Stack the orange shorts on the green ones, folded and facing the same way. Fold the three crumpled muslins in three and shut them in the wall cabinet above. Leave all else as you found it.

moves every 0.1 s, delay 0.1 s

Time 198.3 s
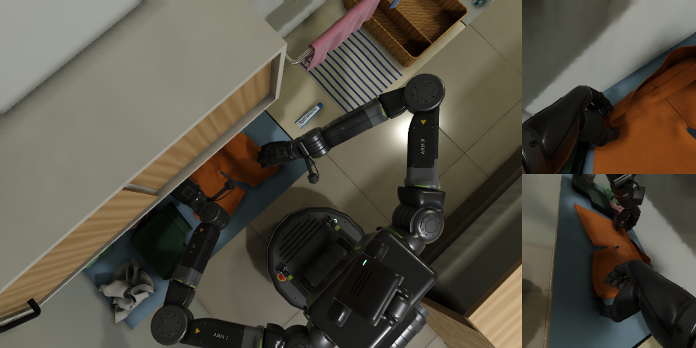C583 R515787298493600499401493487042t515519624i521575625m504576625r488576622l472578609e609708329 L440784282473594522572534440035t515478624i521428626m504429625r487428621l473426610e447728183

Lt500499500
Rt501498501
Rt500501501i500498500m500497500r500497500l500498500 Lt500497500i500502500m500502500r500502500l500501500
R501502499500500501500t500502500m500499500r500494500l500494500 L500499500t500495499i500504499m500501500r500506500l500506500e500496502
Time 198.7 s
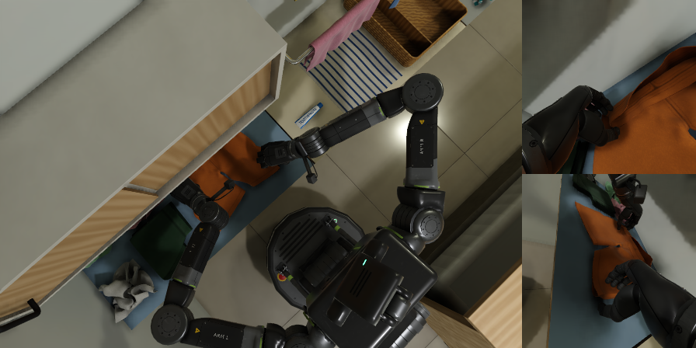C583 R515787298495600499401495487042t515519624i521575625m504576625r488576622l472578609e607707329 L440784282473594522572534440034t515478624i521428626m504429625r487428621l473426610e447728183

R500502499t501509498i500495499m500497499r500494500l500494500 L499499501t501489498i500507499m500503500r500506500l500507500
Rt502519496i500491498m500495499r500496500l500495500 L499498501t501483496i500509498m500504499r500505500
R499502500500500502500t502520496i500491499m500495499r500498500l500498500 L499499500t501481494i500510497m500506498r500503500l500503500
Rt502522494i500489498m500493499r500497500l500497500 L499499500t501485495i500509497m500506498r500503500l500503500
